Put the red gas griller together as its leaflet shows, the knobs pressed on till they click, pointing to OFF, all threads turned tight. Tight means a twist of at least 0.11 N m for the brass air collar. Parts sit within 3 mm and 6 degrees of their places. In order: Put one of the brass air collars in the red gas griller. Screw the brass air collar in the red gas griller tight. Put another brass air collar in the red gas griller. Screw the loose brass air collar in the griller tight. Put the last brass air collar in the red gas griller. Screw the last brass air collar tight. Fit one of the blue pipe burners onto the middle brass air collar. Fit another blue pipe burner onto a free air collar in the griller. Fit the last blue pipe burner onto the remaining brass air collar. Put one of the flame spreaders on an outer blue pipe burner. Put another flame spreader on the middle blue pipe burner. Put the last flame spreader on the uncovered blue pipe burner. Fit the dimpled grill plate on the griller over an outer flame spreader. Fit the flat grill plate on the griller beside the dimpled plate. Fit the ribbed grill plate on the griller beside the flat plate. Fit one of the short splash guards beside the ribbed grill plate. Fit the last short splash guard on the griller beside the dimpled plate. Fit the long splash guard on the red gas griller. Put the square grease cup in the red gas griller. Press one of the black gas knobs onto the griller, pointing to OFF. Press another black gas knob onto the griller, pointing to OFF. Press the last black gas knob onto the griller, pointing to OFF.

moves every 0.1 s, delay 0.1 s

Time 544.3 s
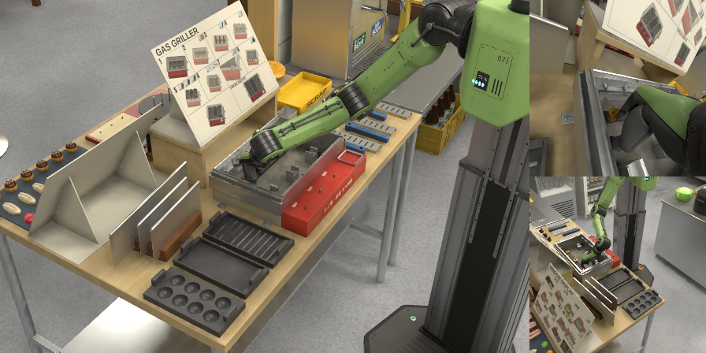C537 R488789623500600499470501596024t514522624i513577626m506544574r490540566e560726634

R509500501i501493499
R504502517504500499500i500502501
R492501527505499499500i500505501
R481500521503497500500i500505501
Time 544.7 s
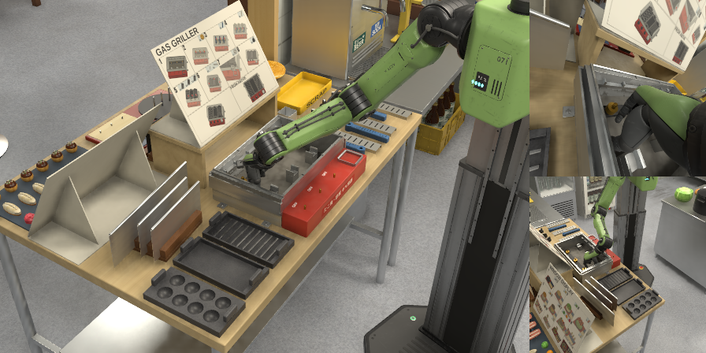C537 R490789623500600500470500595018t515522624i515566625m506544574r490540566e561726635

R477500508500493500500
R484500501500488501500
R495499500500485501500
R500499500500489501500
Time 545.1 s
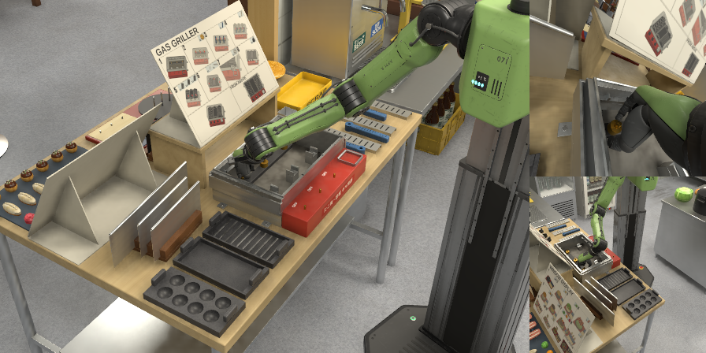C537 R482789628500600502461498592020t515522624i515570625m506544574r490540566e558724636

Ri500502500
R499501500
Rt501504500i500496500
Ri500496500
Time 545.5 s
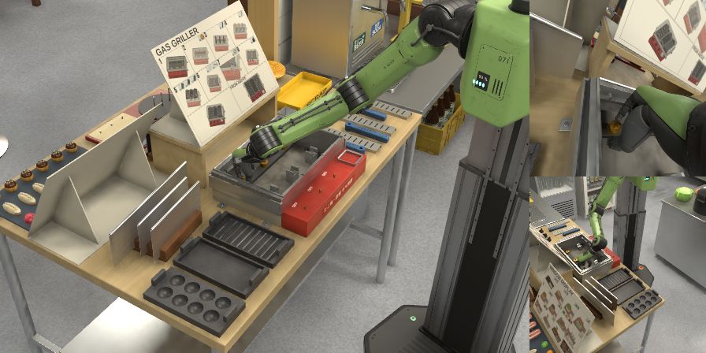C537 R482788628499600502452497588020t515522624i515569625m506544574r490540566e560724639

Rt500504500i500495500
Rt500503500i500495500
Rt500499500i500495500
R500500499500500500500t500501500i500498500
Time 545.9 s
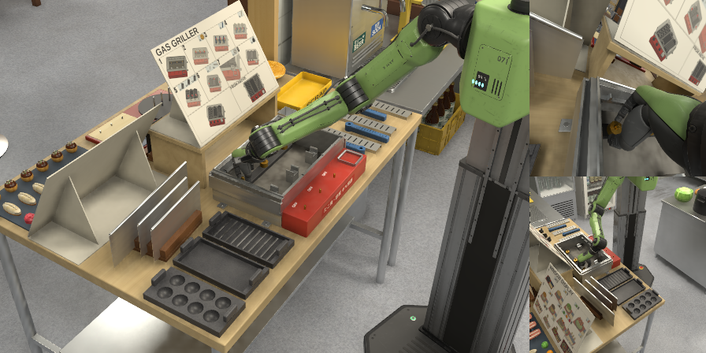C537 R482789629499600502452497588014t515526624i515565626m506544574r490540566e559724639

Rt501510498i502490497m500500499r500500499
Rt502519495i503481493m500500497r500500497
R501500500500501500500t502524492i504475490
R501500499500506500500i504476490m500500497r500500497
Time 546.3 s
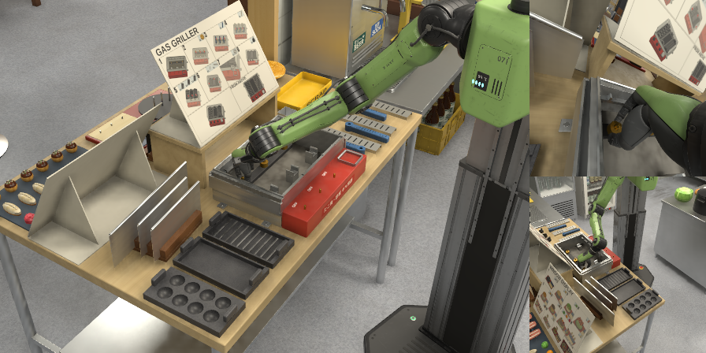C537 R482789629499600502452498588011t515528624i515563625m506544572r490540564e559724639

R500500499499512500500t502525492i505475490m500500497r500500497
R500500500499515500500t502524492m500500497
R500499499499516500500m500500497r500500497
R500500500500516500500
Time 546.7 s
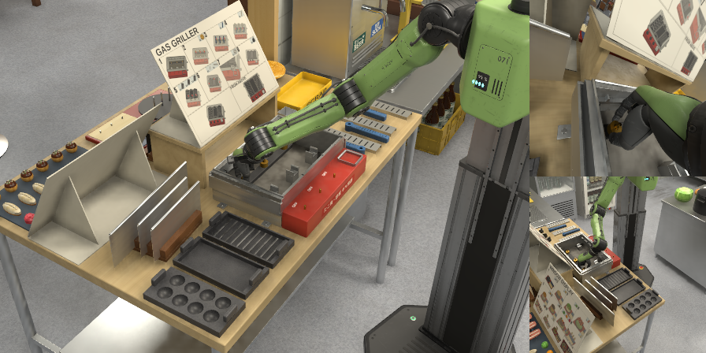C537 R482789628499600501468499595009t514529624i522562626m506544568r490540560e557724635

R500500500500515500500t506523492m500500497r500501497
R501500500500515500500
R501500500500515500500t509517495i496483493m500500497r500501498
R501500499500515499500t510514496i495485494m500500497r500501498
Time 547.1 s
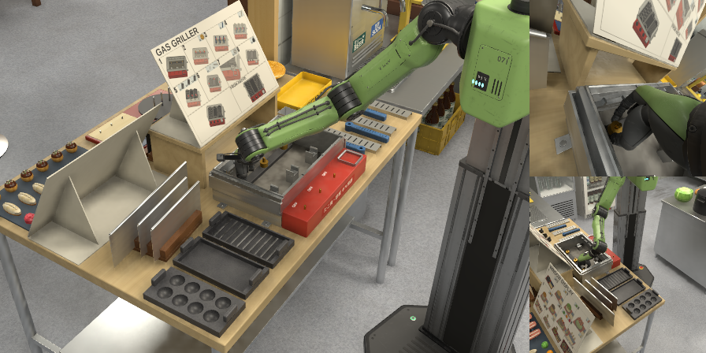C537 R482789628499600501490499600008t511529624i523561626m506544565r490541557e553723629

R502500499500516499500t511517495i497483493m500501498r500501499
R501499499501516500500t510519494i501480493r500501499
R501499499501516500500t509522493i503478492
R500500499501516500500t509524491i504476490
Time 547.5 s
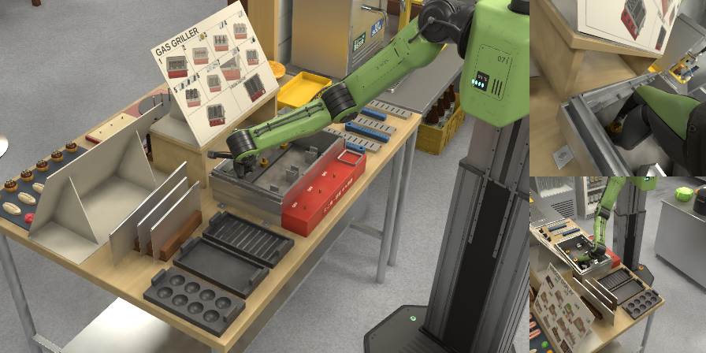C537 R482789628500600501510499599010t514529624i516563625m506545563r490542556e548721623

R500500499501516500500
R500499499501515500500
R499499500501514500500i500475489
R499499500500510500500
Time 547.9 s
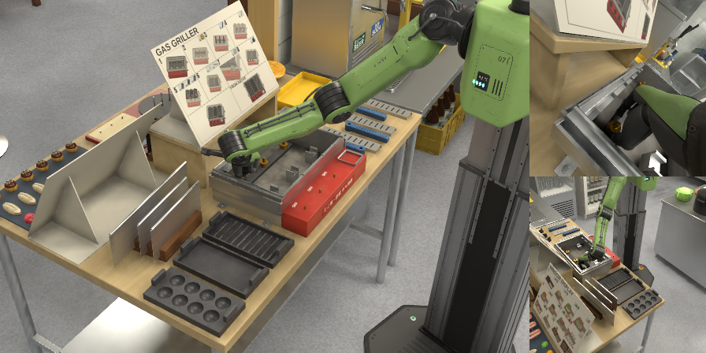C537 R483789628501600502534497594009t514529624i521563626m506545563r490543555e543717617

Rt511524492i500475490
R500499499i503477491
hold
Rt507518494i503482494
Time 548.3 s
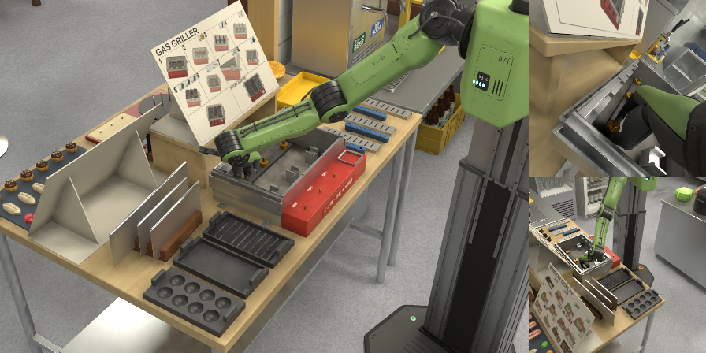C537 R483789628501600503540497592009t515530624i515562625m506545563r490543555e540715614

Rt502506498i501494498
Rt499499500i500501500
Rt500498500i500502500
Rt501497500i500502500
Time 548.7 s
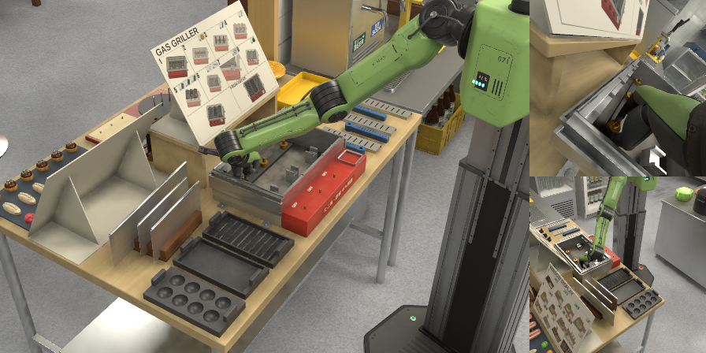C537 R483789628501600502540497592012t514528624i515565625m506545563r490543555e540715614

Rt501496500i500503500
Rt501494500i500506499m500499505r500498505
Rt500496501i500505500m500499504r500497506
Rm500498508r500498507
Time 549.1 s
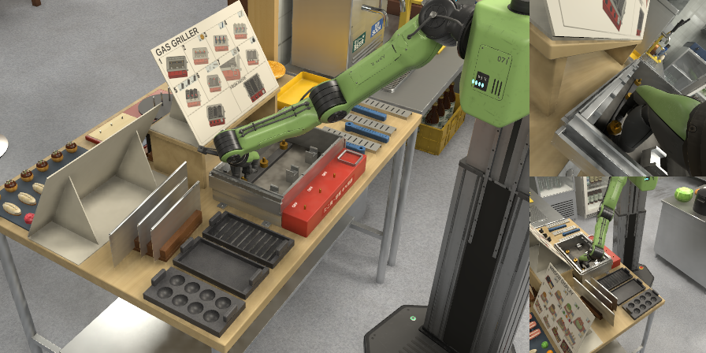C537 R482789628501600502540497592019t515523624i515570625m506544566r490541558e540715614

Rm500500506r500500506
R500500500500499500500m500500506
R500500501500493500500m500500502
R500500501499486500500m500500502r500500501
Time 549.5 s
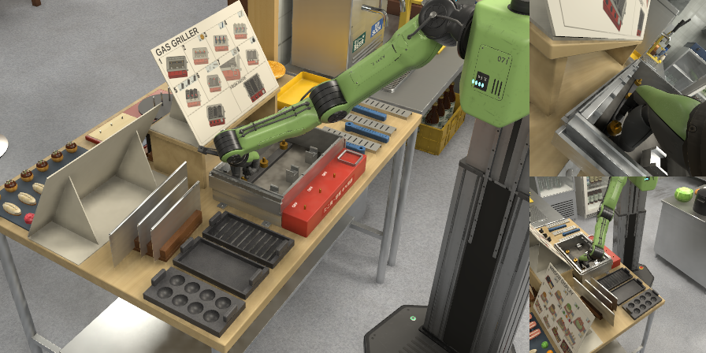C537 R482789628501600502538498592021t515522625i515572626m506543573r490540565e540715614

R501500501499483500500
R500500500499482500500
R500500499499482500500
R500500499499482500500
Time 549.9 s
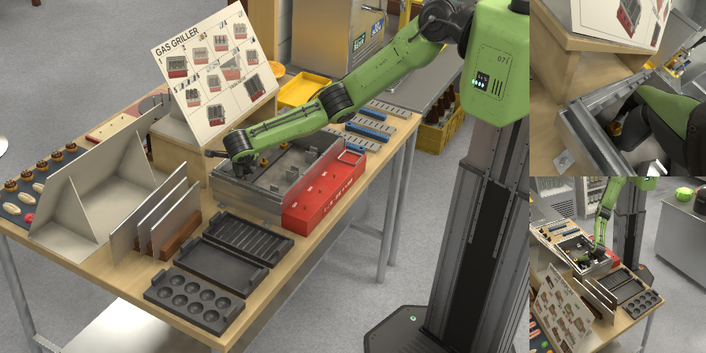C537 R482789628501600501514498599021t515522625i515572626m506543574r490540566e546720621

R500500500500483500500
R500500500500483500500
R500500500500482500500
R500501500500482500500
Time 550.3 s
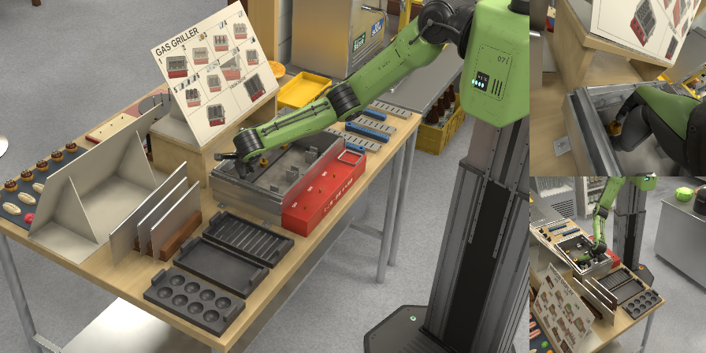C537 R482789628501600501492499600021t515522625i515572626m506543574r490540566e552723628

R500501500500483500500
R500500499500483501500
R499499499501482501500
R498500500501483500500
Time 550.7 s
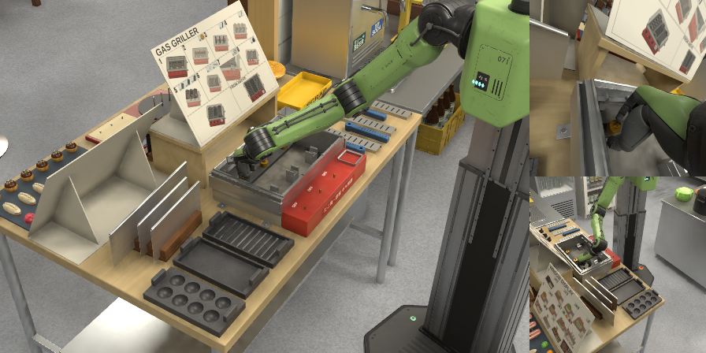C537 R483789628499600502464498593021t515522625i515571625m506543574r490540566e557724635

R498501500500490500500
hold
Ri500502500
R498501499500500500500t500505500i500496500
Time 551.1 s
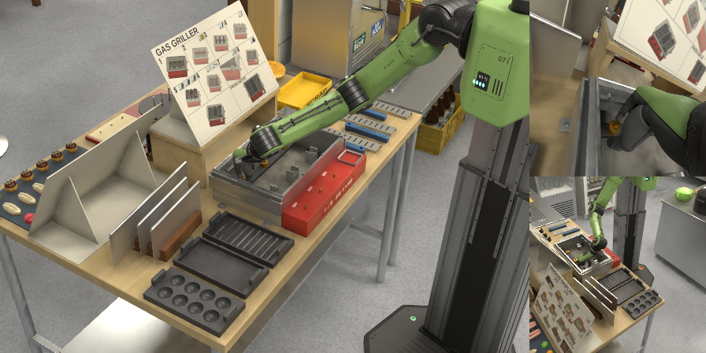C537 R483788629499600503452497588020t515522625i515570625m506543574r490540566e560724639

Rt500506500i500495500
Rt500506500i500495500
Rt500506500i500495500
Rt501500500i500495500
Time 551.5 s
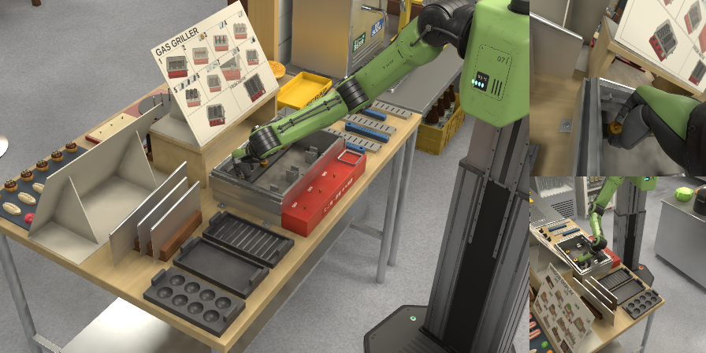C537 R482789628499600502452497588013t515527625i515566625m506543574r490540566e559724639

Ri500497500
Rt501511497i501490497m500500499r500500499
Rt502521493i503482493m500500497r500500497
R501500499500501500500t503528490i505475489
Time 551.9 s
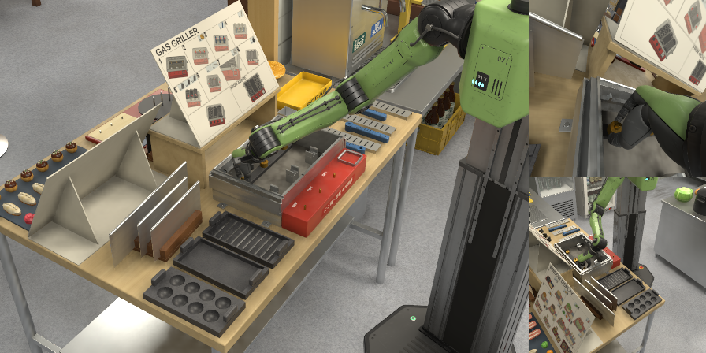C537 R482789628499600502452497588011t515527625i515564626m506543574r490540566e559724639

R501500500500506500500i504476490m500500497r500500497
R500500500499512500500t502525491m500500497r500500497
R499500499499515500500m500500497
R500499499499516500500m500500497r500500497
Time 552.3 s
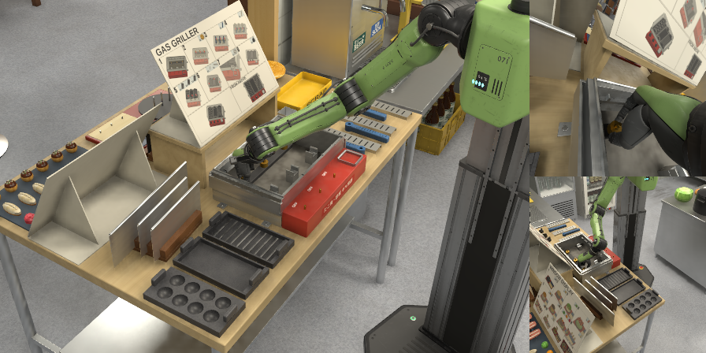C537 R482789628499600501463498593009t514529624i515563625m506543569r490540561e558724636

R501499500500515500500
R502500500500515500500t507525491m500500497r500501497
R502500500500516499500
R502500500500516499500t510526491i504477491m500500497r500501498
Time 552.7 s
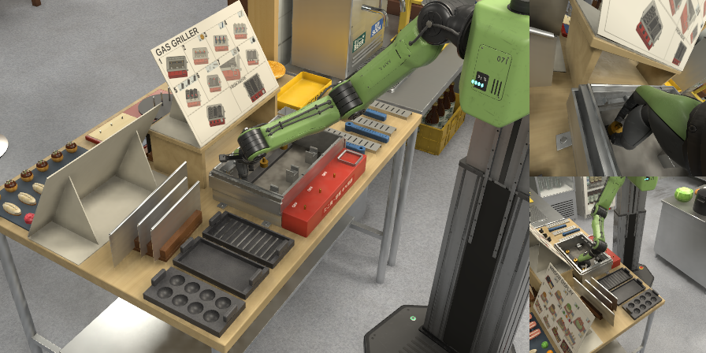C537 R482789628499600501484499599009t510529624i515563625m507543566r490541558e554723631

R502499499500516500500
R502499499500516500500
R499499499500516500500t510525491m500501499r500501499
R498499499501516500500
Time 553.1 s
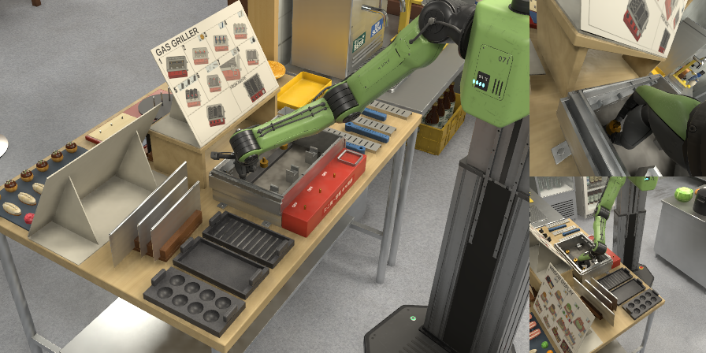C537 R483789628500600501507499600008t511530624i515563625m507543564r490542556e550722625

R498499499501516500500
R499499499501515500500t513525491m500501499
R498499500500510501500
R496499501500504501500
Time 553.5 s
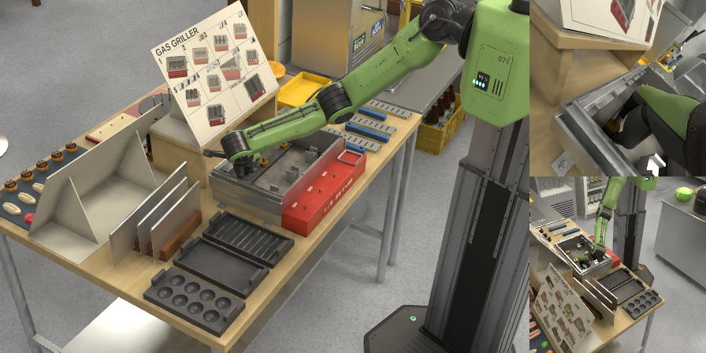C537 R484789628501600502528497596006t511532623i515562625m507545563r490543556e545719619

hold
Rt513523491
Rt510517494i503483494
Rt504506499i501494499
Rt500499500i500501500
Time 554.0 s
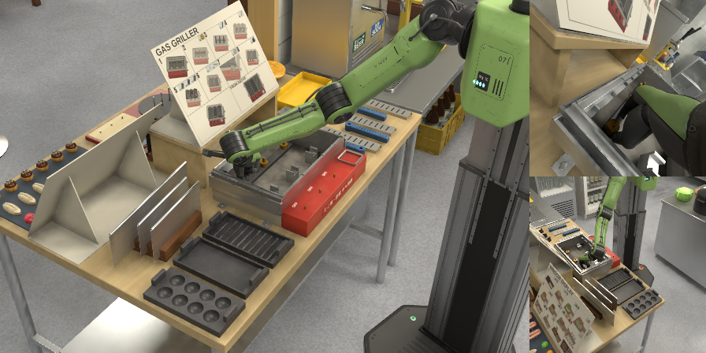C537 R484789628502600502529497596007t511532623i515562625m507545562r490543556e544718618

R496499501t500498500i500502500
Rt501497500i500502500
Rt502496500i500503500
Rt504492501i500507500m500499505r500498504
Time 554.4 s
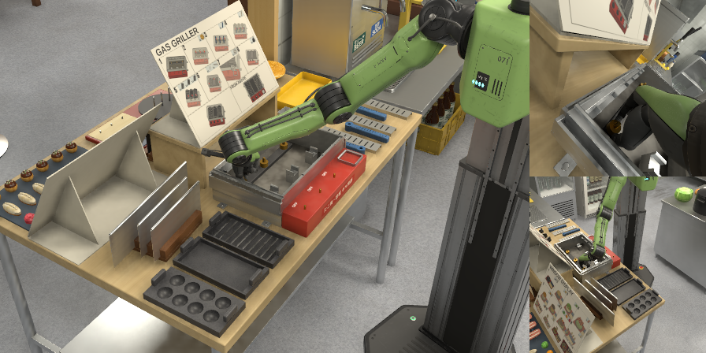C537 R483789628501600502529498596011t509529623i515566625m507545562r490543556e544718618

Rt504493501i500507500m500498507r500497506
Rt503496501i500503500m500499508r500498508
Rt502499500m500500506
R500500500500499500500m499500505r500500504
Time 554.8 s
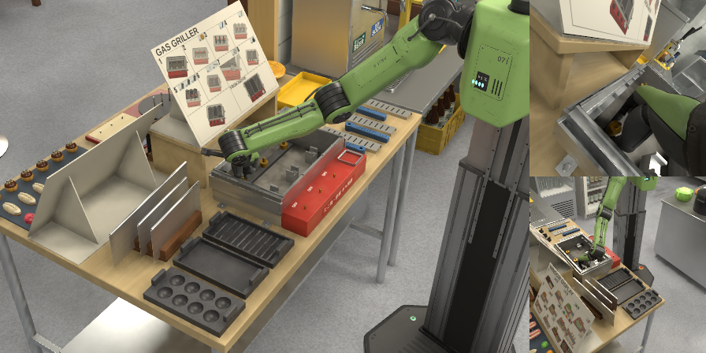C537 R482789628501600502529498596022t514521624i515573625m507543569r490540562e543718618

R500500500500493500500m499500502
R499500501499486500500m500500502
R499500501499483500500
R500500500499482500500
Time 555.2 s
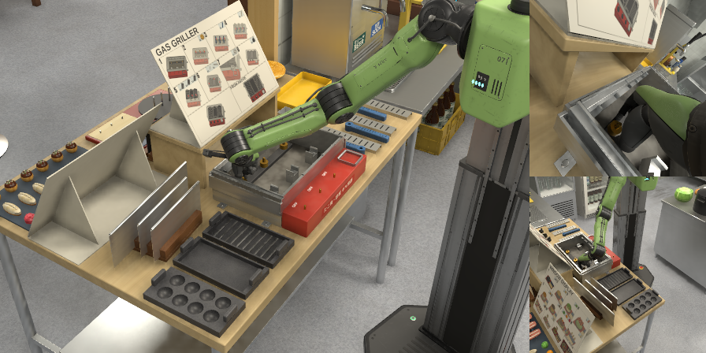C537 R482789628501600502519498598021t515522624i515572625m506543573r490540566e546720620

R500500500499482500500
R500500500500482500500
R499500500500482500500
R500500499500482500500
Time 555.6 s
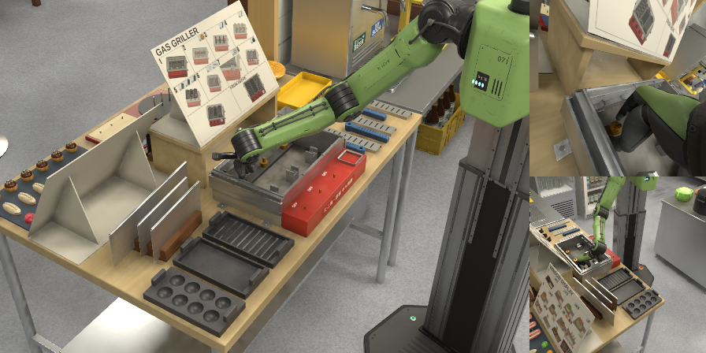C537 R482789629501600501493499600021t515522624i515572625m507543574r490540566e552723628

R500500499500482500500
R499500499500482501500
R498500500501482501500
R498500500501483500500
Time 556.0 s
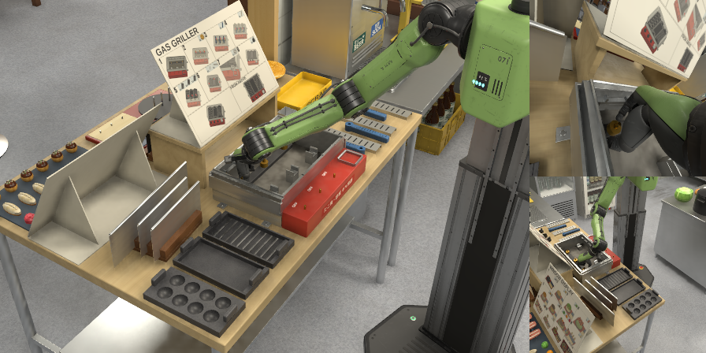C537 R483789628500600502468498595021t515522624i515571625m507543574r490540566e557724634

R498501500501489500500i500502500
Ri500503500
hold
Rt500504500i500497500
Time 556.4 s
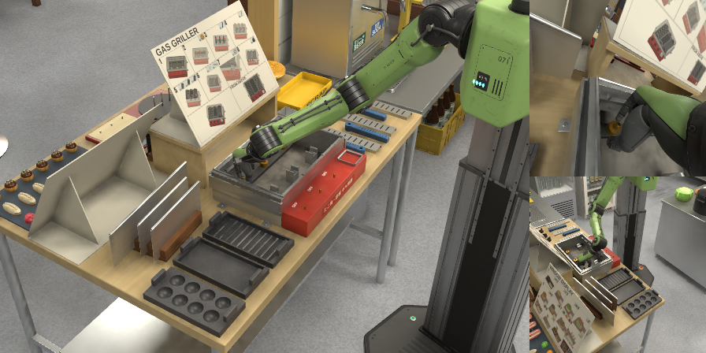C537 R483788629499600503452497588020t515522624i515570625m507543574r490540566e560724639

Rt500505500i500496500
hold
Rt500504500i500496500
Rt500499500i500496500
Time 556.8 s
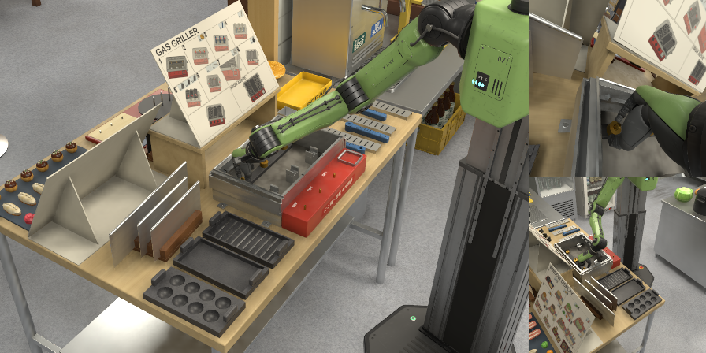C537 R482789629499600503453497588014t515525624i515566625m507543574r490540566e559724639

Ri500496500
Rt500502500i500499500
R500500499t501512497i501491497m500500498r500501499
Rt502521494i503482493m500500497r500500497
Rt503526491i505476490m500500497
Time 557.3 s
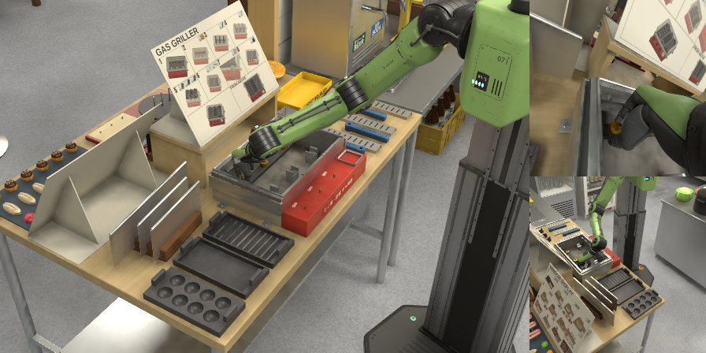C537 R482789629499600502453498588012t515527624i515563625m507543574r490540565e559724638

R500500500500501500500t502524492i504477491m500500497r500500497
R499499499499506500500t502524492i502477491m500500497r500500497
R498500499499511500500m500500497
R499500500499514500500t503524492m500500497r500500497
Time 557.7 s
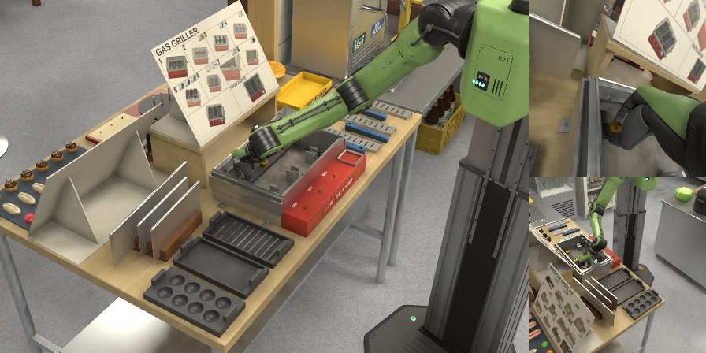C537 R482789629499600502456498590010t515528624i516562625m507544570r490540561e559724637

R501499500499515500500
R501499500500516500500t506524492m500500497r500501497
R501500500500516499500
R501500500500516499500t509524492m500500497
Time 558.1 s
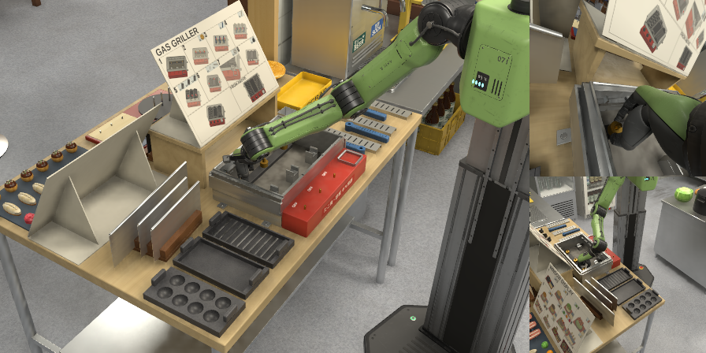C537 R482789628499600501473499596009t512529624i517562625m507544567r490540559e555724632

R501499499500516500500m500501498r500501499
R502499499500515500500
R501499499500515500500t512524492m500501499r500501499
R501499499501516500500t514524492r500501499
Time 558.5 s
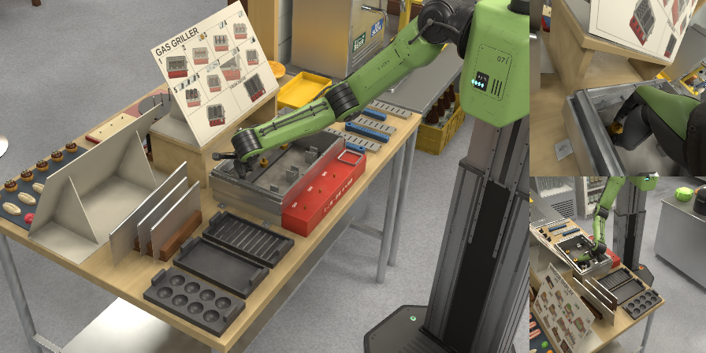C537 R482789629500600501498499600009t509529623i517562625m507544563r490542556e551722626

R502499499501517500500
R499499499501516500500
R497499499500515500500
R497499499500510500500t515524491
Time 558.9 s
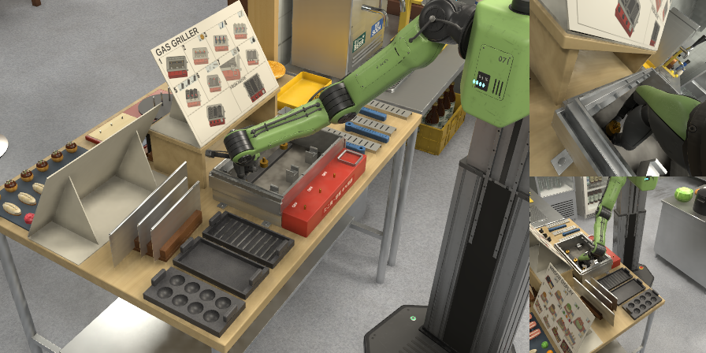C537 R483789629501600502518498598009t510529623i517562625m507545563r490543556e546720620

hold
hold
hold
Rt511517495i502484494
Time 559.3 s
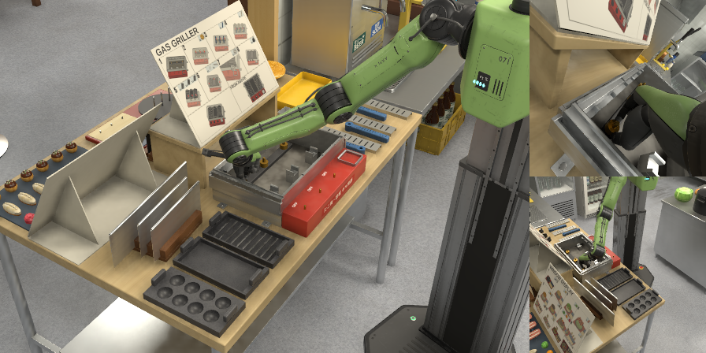C537 R484789628502600502529497596007t512531623i516562625m507545563r490543556e544718617

R494499501t503506499i500494498
Rt499499500i500501500
Rt501498500i501502500
Rt502497500i501502500
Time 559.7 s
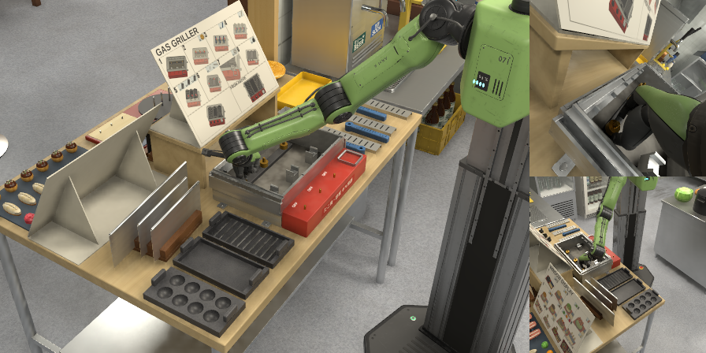C537 R483789628502600502529498596009t509530623i515563625m507545563r490543556e543718617

Rt502496500i501502500
Rt503494501i500505500m500499505r500498505
Rt503495501i499506500m500499506r500497506
Rt503497501i499504500m500500506r500498506
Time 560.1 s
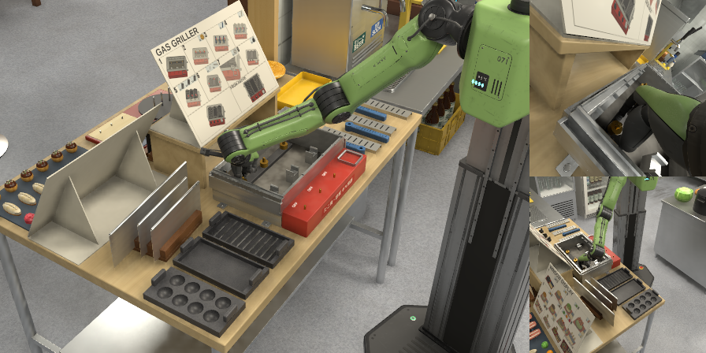C537 R482789628501600502529498596016t512525623i516568625m507545564r490542557e543718617

Rm499500506r500500505
R501498500m499500505r500500504
R504487500502498500500m500500502r500500503
R507476499504496500500m500500502
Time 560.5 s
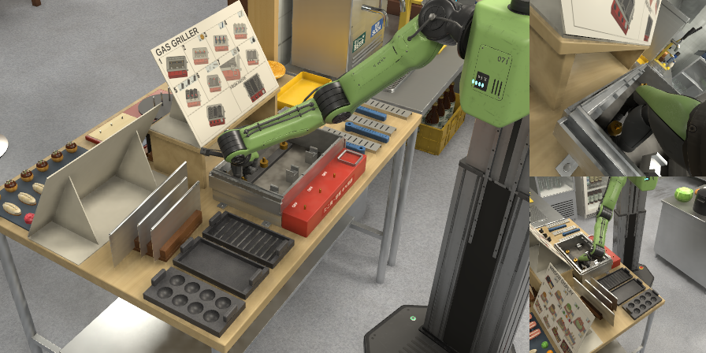C537 R482789628501600502529498596021t515522624i515572625m506544572r490540564e543718618

R512474499505494500500
R516478500504492500500
R518485500504489502500
R516490500502487503500
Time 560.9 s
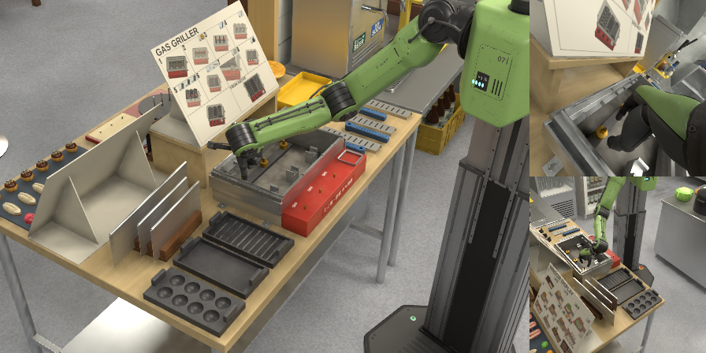C537 R487779628500600508521492597021t515522624i515572625m506544574r490540566e549721626

R510495500501491502500
hold
R500500500500500500500
hold
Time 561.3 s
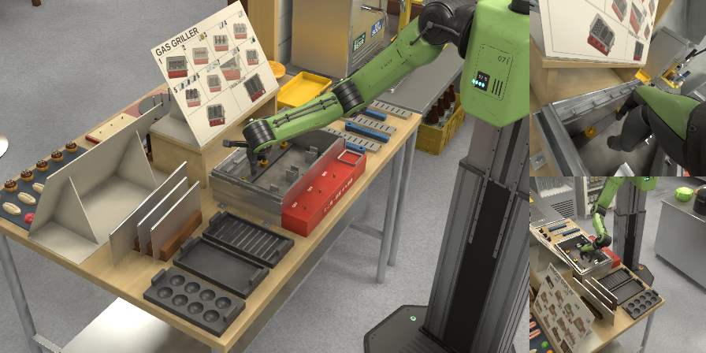C537 R491776628496599510509490599021t515522624i515572625m506544574r490540566e555723633

hold
Rt500496500i500505501m500500504
Rt500486502i502515502m499504521
R500500499t500475501i506526501m498525543
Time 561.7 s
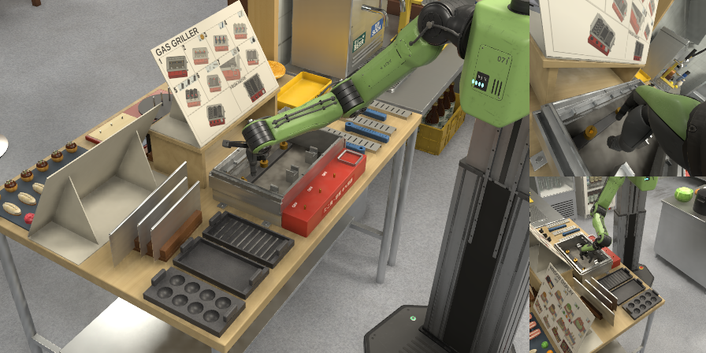C537 R491776628496599510509490599022t515521624i515573626m506543575r490540566e555723633

Rt501472498i506525498m498549544
Rt501480497i506517497m501556527
Rm502535507
Rt500496499m502518500
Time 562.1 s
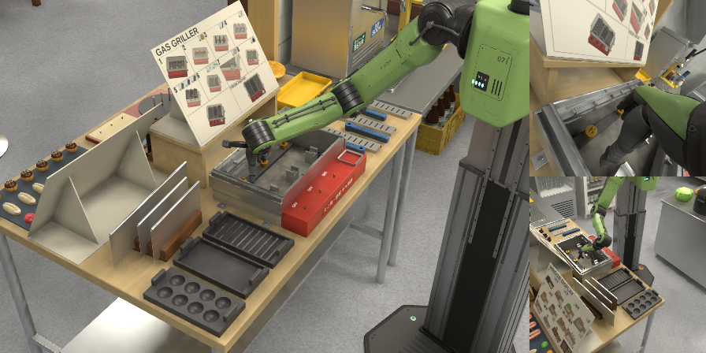C537 R491776628496599510509490599088t515492624i522601626m504588626r490540566e555723633

hold
R501499500500499500500t500503501i500495501m500495500
R510496500501492502500t500511502i500488501m500489500
R520492500501485503500t500511501i500489500m500489500
